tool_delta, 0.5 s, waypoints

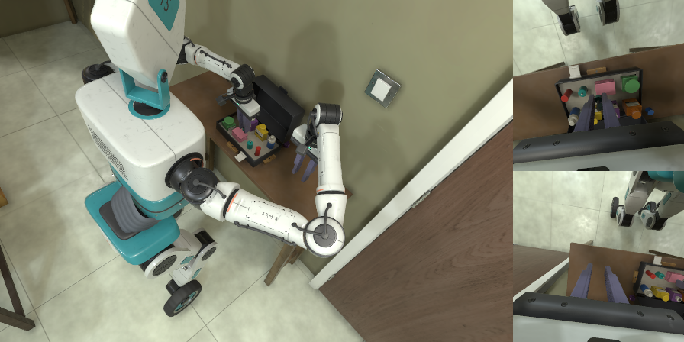R 252 783 560, 0 100 0, -67 0 74, 30. L 76 876 825, 12 99 10, -63 0 77, 17. Base. Camera 980, 11 81 58, 99 -14 0

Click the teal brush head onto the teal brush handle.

R500500500 L504455509501499498483 B500500500
